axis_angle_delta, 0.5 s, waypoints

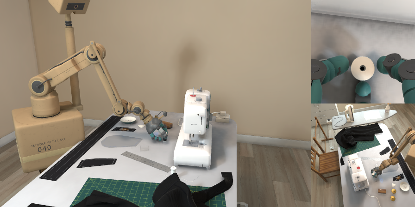R 414 568 39, 38 53 -76, 51 -80 -31, 40, tips 0 -32 120, 27 16 119, -25 14 119. Camera 1688 -200 732, -83 47 -32, 49 87 -1

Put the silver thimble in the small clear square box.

position: -0.2 -0.1 2.0; rotation: -0.30 -0.33 0.89 1.1; gripper: 3.9; thumb: 0.0 0.3 -0.1; index: -0.1 0.0 0.0; middle: -0.1 0.1 0.1
